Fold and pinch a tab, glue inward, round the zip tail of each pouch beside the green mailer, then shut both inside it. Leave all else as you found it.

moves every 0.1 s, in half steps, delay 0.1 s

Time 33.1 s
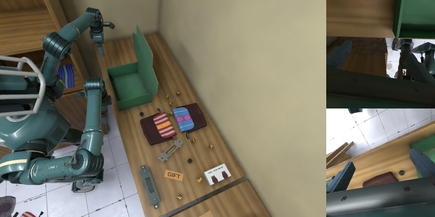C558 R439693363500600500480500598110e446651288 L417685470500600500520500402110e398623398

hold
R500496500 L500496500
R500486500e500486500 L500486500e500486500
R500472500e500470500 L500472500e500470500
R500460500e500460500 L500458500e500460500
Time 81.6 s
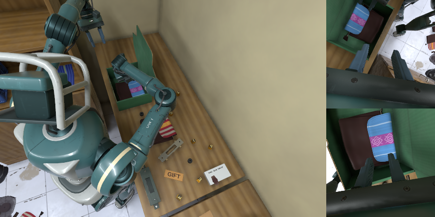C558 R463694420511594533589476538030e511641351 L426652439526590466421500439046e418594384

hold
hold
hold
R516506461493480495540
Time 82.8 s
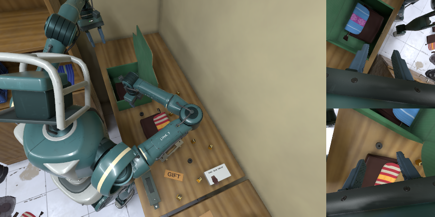C558 R477697383505598518542481589066e535639331 L426652439526590466421500439046e418594384

R557532434487446495500e546518434
R563540439486446497500e543522431
R567546447486448499500
R572552455487448499500
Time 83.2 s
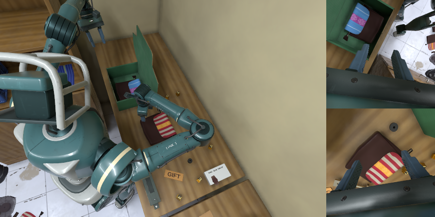C558 R492706368502600509498491600080e547644313 L426652439526590466421500439046e418594384

R575556463487446499500
R575556468489446500500
R570552470489450500500
R544532481494468500500
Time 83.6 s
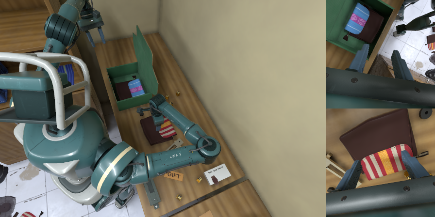C558 R506716362500600502465498594080e551649303 L426652439526590466421500439046e418594384

R516510493
hold
hold
hold
hold
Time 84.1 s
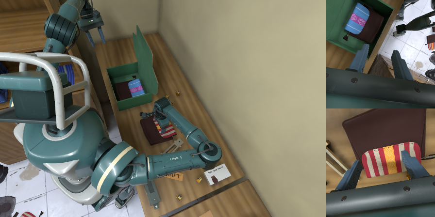C558 R510719360501600500456500590080e552651299 L426652439526590466421500439046e418594384

R499536502
R499570504
R499570502e497524512
R501552503 Le493496501
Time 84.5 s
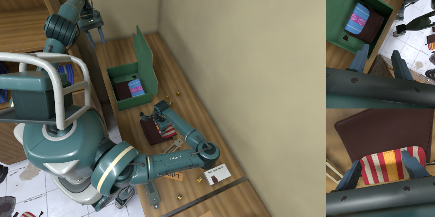C558 R510730361501600500456500590080e551656301 L426652439526590466421500439046e418594384

R499538502
R498532499
R489520489500510500500
R480508481500520500500
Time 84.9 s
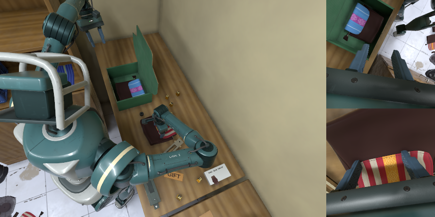C558 R509736361501600500457500590080e551658302 L426652439526590466421500439046e417593384

R475504477500524500500
R477504478499524502500
R478504480497526501500
R480504481498528499500
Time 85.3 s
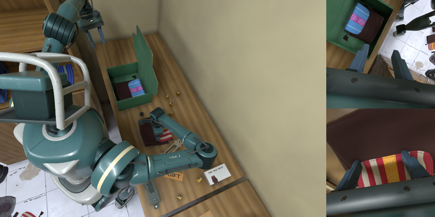C558 R505737357500600501473500596080e551659301 L426652439526590466421500439046e417593384

R481504484498528499500
R484504487499528502500
R487504490499528502500
R488504491498530499500
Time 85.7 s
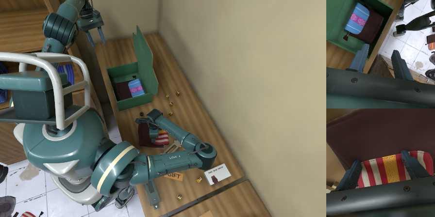C558 R501737354500600501496499600080e551661301 L426652439526590466421500439046e417593384

R491504494498532499500
R494504498497532501500
R498504499499532502500
R499504502500532500500
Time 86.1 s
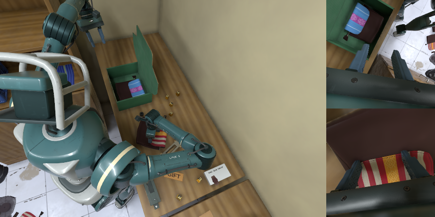C558 R499737353500600500519500598080e551662301 L426652439526590466421500439046e417593384

R502504505498534499500
R503504508498536499500
R509504510498536499500
R512504513500536500500
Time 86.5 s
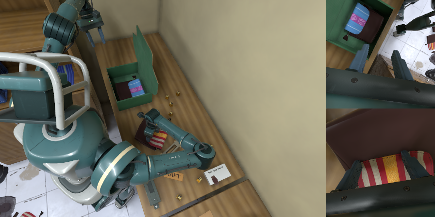C558 R500737355500600500542500591080e550663302 L426652439526590466421500439046e417593384

R513504516500536500500
R513502516500534500500
R511494511498522499500
R505478504
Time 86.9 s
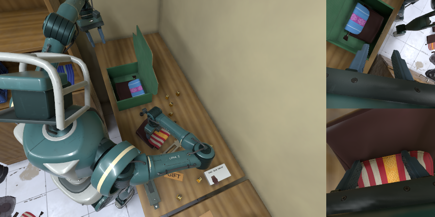C558 R502736358500600500560500580080e550664302 L426652439526590466421500439046e417593384

R501456503500504500500
R500444500
R500460500e503476499
Re502484501
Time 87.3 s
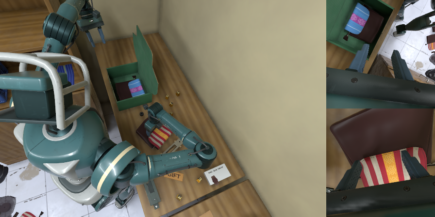C558 R502727358500600500562500578080e551660302 L426652439526590466421500439046e417593384

hold
R500500500
R504496495502502501460
R529478475505520504460
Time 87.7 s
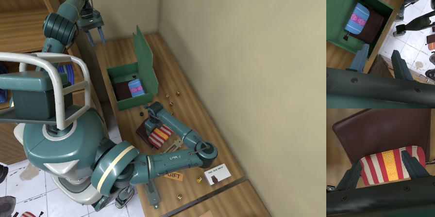C558 R503726358500600500563500578080e551659301 L426652439526590466421500439046e417593384

R556460451510540506460
R570468440513550510460
R570486440513550510460
R570496438513548512500
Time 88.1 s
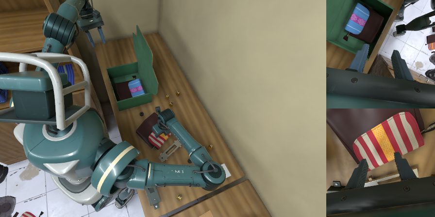C558 R514721348496600508582499557049e553656282 L426652439526590466421500439046e417593384

R575498435512548513500
R576500434509550514500
R578500434509550514500
R578500434510548517500
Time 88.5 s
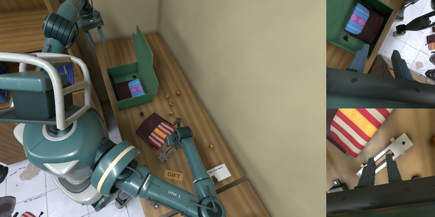C558 R533720332490597520598506519022e545654247 L426652439526590466421500439046e417593384

R578500434510548517500
R579500432508548518500
R579498432507546520500e457496442
R579498432506546522500e460500454
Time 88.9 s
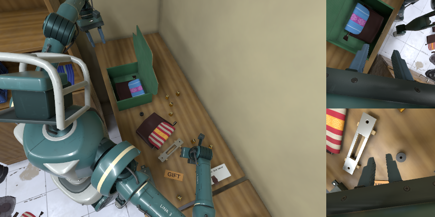C558 R550720318486594531597520485022e534651231 L426652439526590466421500439046e417594384

R576498434508546523500e468500468
R576500434506546524500e478498478
R579500432505544526500e489502489
R579498432504544527500e497504497
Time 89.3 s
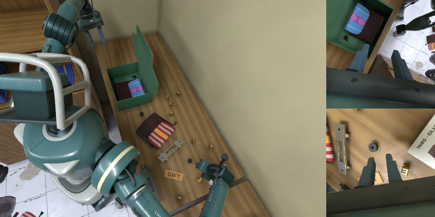C558 R565720305482590540584536458022e529651226 L426652439526590466421500439046e417594384

R575502435504544527500
R571508440504542527500
R566518442503542529500
R557534450503542531500
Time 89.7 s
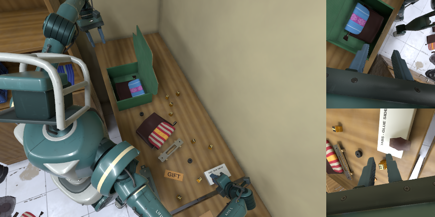C558 R582721290477583551553555435022e531652228 L426652439526590466421500439046e417594384

R546548460503538529500
R529534477501522518500
hold
hold
